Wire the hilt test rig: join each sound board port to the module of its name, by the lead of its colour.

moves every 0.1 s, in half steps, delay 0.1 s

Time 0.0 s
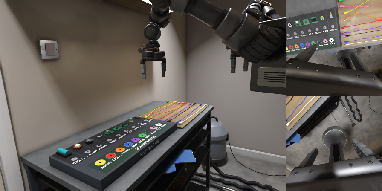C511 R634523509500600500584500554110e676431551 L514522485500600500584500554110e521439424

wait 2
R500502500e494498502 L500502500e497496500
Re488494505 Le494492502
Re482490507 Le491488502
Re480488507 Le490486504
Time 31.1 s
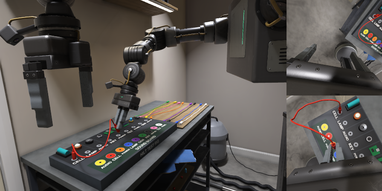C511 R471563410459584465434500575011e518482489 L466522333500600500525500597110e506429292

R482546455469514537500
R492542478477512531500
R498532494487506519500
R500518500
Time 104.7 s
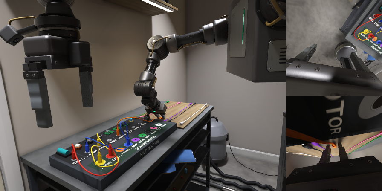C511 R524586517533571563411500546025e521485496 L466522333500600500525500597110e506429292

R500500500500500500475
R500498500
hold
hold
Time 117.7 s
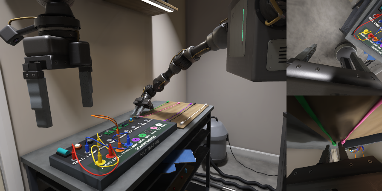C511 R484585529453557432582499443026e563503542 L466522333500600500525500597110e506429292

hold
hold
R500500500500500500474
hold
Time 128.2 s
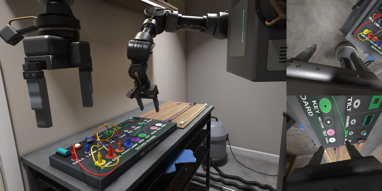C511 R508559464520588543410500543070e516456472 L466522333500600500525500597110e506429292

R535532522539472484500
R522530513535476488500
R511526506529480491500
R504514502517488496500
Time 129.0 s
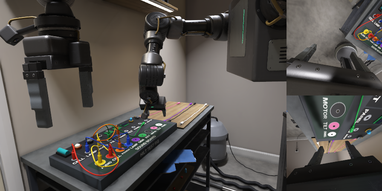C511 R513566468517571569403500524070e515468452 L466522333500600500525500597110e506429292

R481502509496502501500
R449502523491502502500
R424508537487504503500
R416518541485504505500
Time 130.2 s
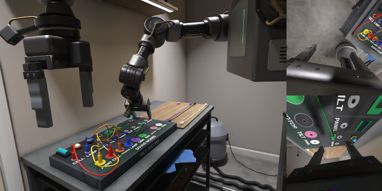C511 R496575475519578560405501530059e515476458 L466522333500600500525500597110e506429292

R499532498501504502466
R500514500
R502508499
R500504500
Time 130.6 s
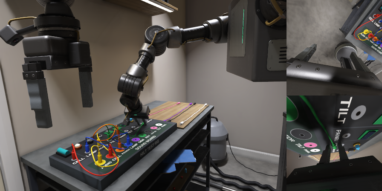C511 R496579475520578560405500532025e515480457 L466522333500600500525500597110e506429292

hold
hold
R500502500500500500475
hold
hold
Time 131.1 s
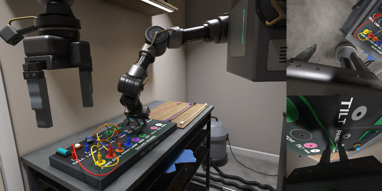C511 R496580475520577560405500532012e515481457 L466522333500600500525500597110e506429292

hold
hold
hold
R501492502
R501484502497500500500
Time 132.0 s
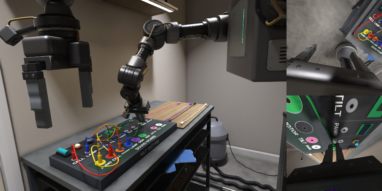C511 R496573474518585549407499536011e515469469 L466523333500600500525500597110e506429292

R501454480455520518500
R502458472455520521500
R501464465456520522500
R502468459454520524500
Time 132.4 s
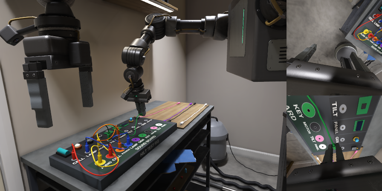C511 R496564469510598518413499549011e520458494 L466522333500600500525500597110e506429292

R500476455456518525500
R501482452457518527500
R500488448458520528500
R500492445460520530500
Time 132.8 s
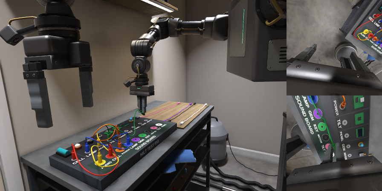C511 R496560460491599489420500560011e528460513 L466522333500600500525500597110e506429292

R500500445462518530500e537540564
R500506445462518533500
R500518448464520534500
R499530453465520536500
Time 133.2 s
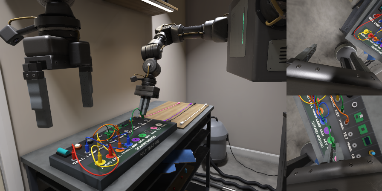C511 R496561448467589467429500570011e535471525 L466522333500600500525500597110e506429292

R498538464465518536500
R499542477466518537500
R499538490473516534500
R502530499481514527500e565598523
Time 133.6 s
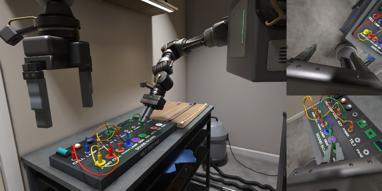C511 R495568443444569455438501579011e547495534 L466522333500600500525500597110e506429292

R500520500490508516500
R500514500495502507500
R500508497
hold
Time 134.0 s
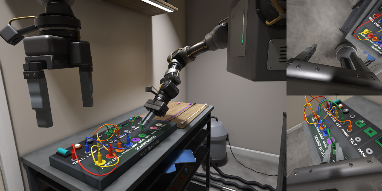C511 R495571443437563454441500581011e553503535 L466523333500600500525500597110e506429292

hold
hold
R500500500
R500506500
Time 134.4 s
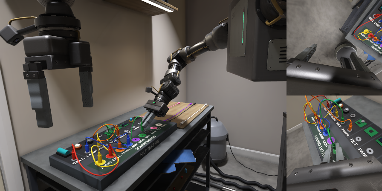C511 R496571443438563454441500581011e553503535 L466522333500600500525500597110e506429292

R500514500
R503520500
R501516502
R501514502
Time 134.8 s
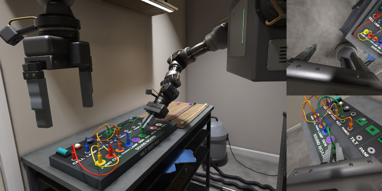C511 R496574443438563454441500581011e553505534 L466522333500600500525500597110e506429292

R500514500
R502516499
R502522499
R503528500
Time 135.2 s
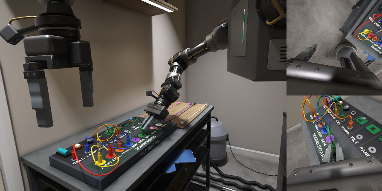C511 R496575443436562454441500581011e554507534 L466522333500600500525500597110e506429292

R503532500
R503540500
R504546502
R504548502
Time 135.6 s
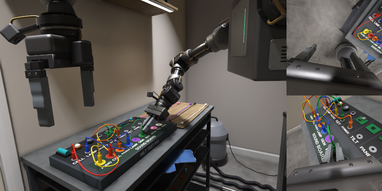C511 R496577443435560453441500581011e556509534 L467522333500600500525500597110e506429292

hold
hold
R503522500e482492492
R502506499e478478496
R500498497
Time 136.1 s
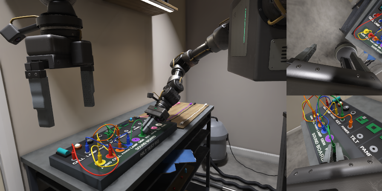C511 R496577443436560453441500581011e555508534 L466522333500600500525500597110e506429292

R502494499
R502492499
hold
hold
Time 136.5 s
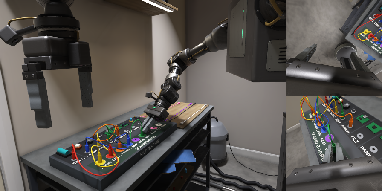C511 R495577443438563454441500581011e553507534 L466522333500600500525500597110e506429292

hold
R502492499500500500511
hold
hold
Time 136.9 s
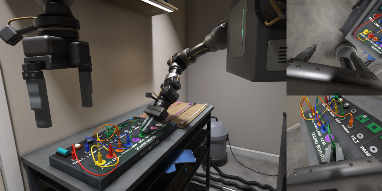C511 R495577443438564454441500581014e553506533 L466522333500600500525500597110e506429292

hold
R504500505
R509494508
R516486512
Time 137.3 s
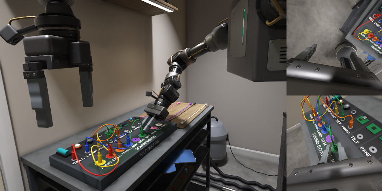C511 R496575443438563454441500581022e554505534 L466522333500600500525500597110e506429292

R523480517
R529476525505494506500
R532472531513484512500
R531472536525470520500
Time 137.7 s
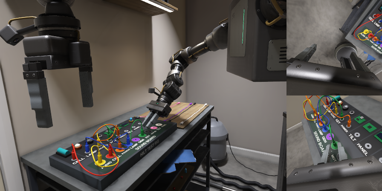C511 R501571447437563454439497579022e559502540 L466522333500600500525500597110e506429292

R530472538534458527500
R531476542539452533500e540462537
R531478542540450534500
R530480543540450537500
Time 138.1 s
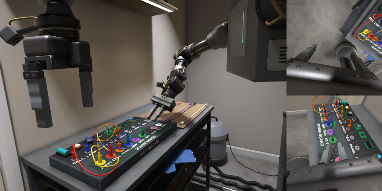C511 R507566455439562451423468555022e567495547 L466523333500600500525500597110e506429292

R528480545540450537500
R528486545540450537500
R526488546540450537500
R526490546540450537500
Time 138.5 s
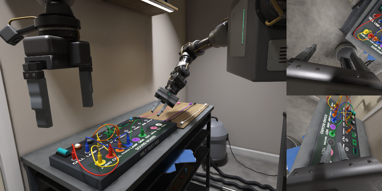C511 R513562464441561447423438514022e578490554 L466522333500600500525500597110e506429292

R526492546538452538500
R524494546537452540500e551476519
R522498547537450540500e544476515
R522500547537450540500
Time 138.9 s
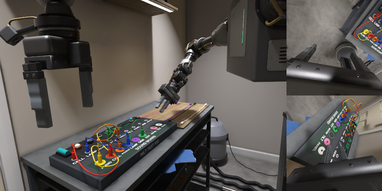C511 R518561473443560444445422472022e589485557 L466522333500600500525500597110e506429292

R522504547537452540500
R524506546537452542540
R522506547537452542540
R522508544537452542540
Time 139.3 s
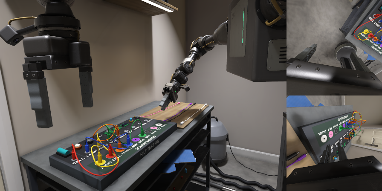C511 R522561483446560440482423439027e598482559 L466522333500600500525500597110e506429292

R522510544535452544535
R524512543534452542500
R525514544534452545500e538504501
R524516543534452545500
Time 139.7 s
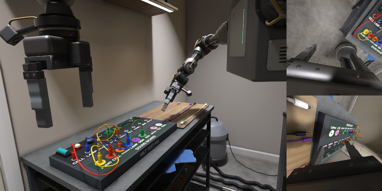C511 R527563492449559437526441423070e605481560 L466522333500600500525500597110e506429292

R525522542534452545500
R522526534532452546500
R521532527532452546500
R514530517528458542500
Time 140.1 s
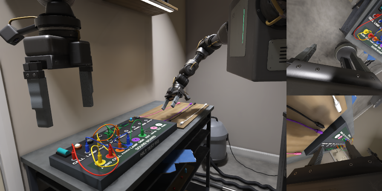C511 R532568499452558434566474429070e608482560 L466522333500600500525500597110e506429292

R508526509524464534500
R505518503517476525500
R503510500508488512500
hold
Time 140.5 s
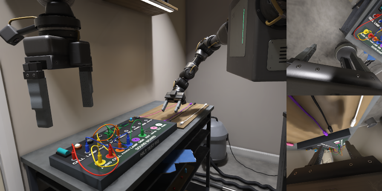C511 R534573501454557432583499444070e607484560 L466522333500600500525500597110e506429292

hold
hold
R500542500500500500460
R501580502500498500460
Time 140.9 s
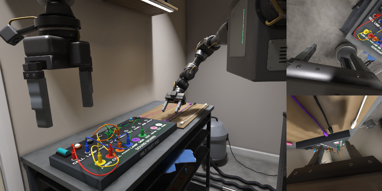C511 R533575501454557432583500444067e605485560 L466522333500600500525500597110e506429292

R503576500500498500460
R500542503500498500469
R500516500
R502508499
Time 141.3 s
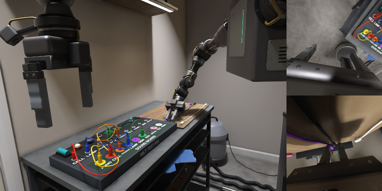C511 R534586501455557431584500445022e600491558 L466522333500600500525500597110e506429292

R502506499
hold
hold
R502506499502500499479
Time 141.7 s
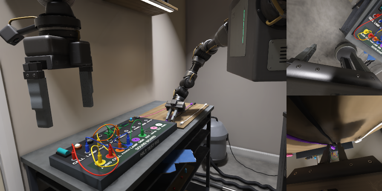C511 R534586501455557431584500445022e600492558 L466522333500600500525500597110e506429292

hold
hold
hold
hold
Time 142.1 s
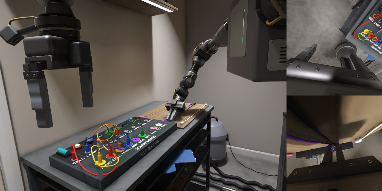C511 R533586501454557431584501445012e600492558 L466522333500600500525500597110e506429292

hold
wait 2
R502498499
R502490499499502496500
R500478500494512487500
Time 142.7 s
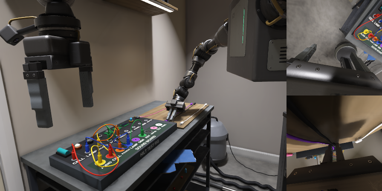C511 R533586501455557431584501445011e600491558 L466522333500600500525500597110e506429292

R497466500489522475500
R493460501481534463500
R490458501476544454500
R489458502474548451500
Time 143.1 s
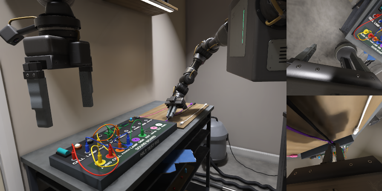C511 R533579501454559434571480432011e604487559 L466522333500600500525500597110e506429292

R486458502474550451500
R483460502475550453500
R482462500474550454500
R476462500474552454500
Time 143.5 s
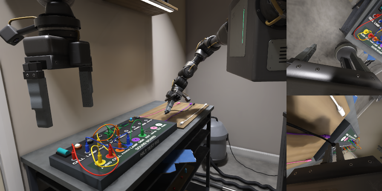C511 R530571502453564439532449421011e607483560 L466522333500600500525500597110e506429292

R475466498474554454500
R470470496472554455500
R469474495470554457500
R466478495472554458500
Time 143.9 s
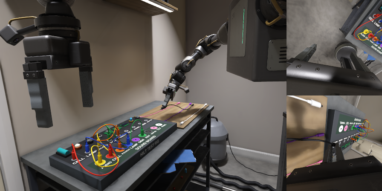C511 R524564501452568445485431429011e606481560 L466522333500600500525500597110e506429292

R465482493473556457500
R464486492472556458500e461494497
R462490490473558460500
R461494492472558461500
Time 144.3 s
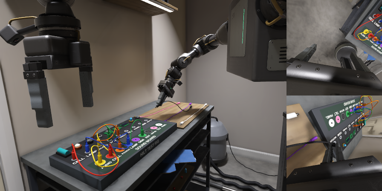C511 R517561500451572450442431457011e599480560 L466522333500600500525500597110e506429292

R462496490473558463500
R462498490473558463500
R462502490471558464500
R462508490471560464500
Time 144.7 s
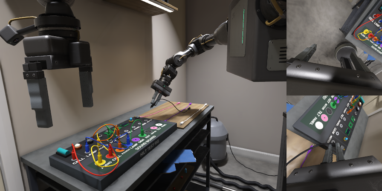C511 R510560498452575456416445498011e591481558 L466522333500600500525500597110e506429292

R464514489473562465500
R468520488473562465500e451506487
R474528488471562467500
R484532490473562468500
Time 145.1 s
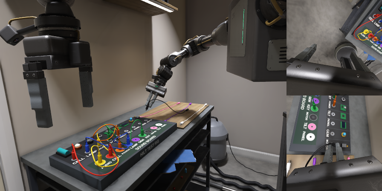C511 R503564496452579461415470544011e581483556 L466522333500600500525500597110e506429292

R492532494474560470500
R499528496478552474500
R502520496481540482500
R503514497491524489500
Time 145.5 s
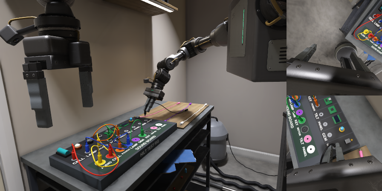C511 R501570495454582465435495576011e578487554 L466522333500600500525500597110e506429292

R502510499496510495500
hold
hold
hold
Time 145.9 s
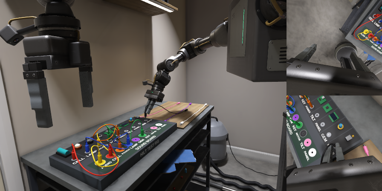C511 R501571494454582466441500581011e577488554 L466522333500600500525500597110e506429292

R500508503
R501518504
R501520502
R500514500
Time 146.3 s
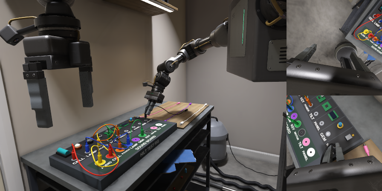C511 R501574495454582466441500581011e577489553 L466522333500600500525500597110e506429292

R500512500
R501514502
R503520500
R501526502
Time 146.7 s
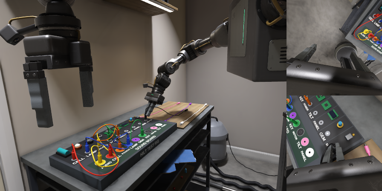C511 R501575495452581466441499581011e578490553 L466522333500600500525500597110e506429292

R501532502
R503536503
R504542505
R504548505
